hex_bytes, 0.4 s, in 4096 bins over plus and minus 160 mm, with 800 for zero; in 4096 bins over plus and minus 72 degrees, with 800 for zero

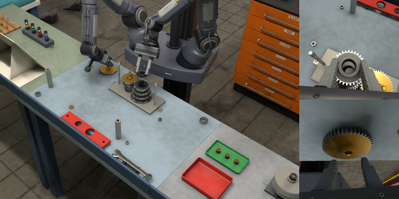R -190 1195 1577, 31 78 54, -86 0 51, 41. L 1 1062 1349, -21 79 -58, -94 0 34, 37. Base. Camera 1246, 2 68 74, 100 -3 0

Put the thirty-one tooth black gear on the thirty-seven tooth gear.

8028058018008008009FE7C28267E37F880080EFFF800800800
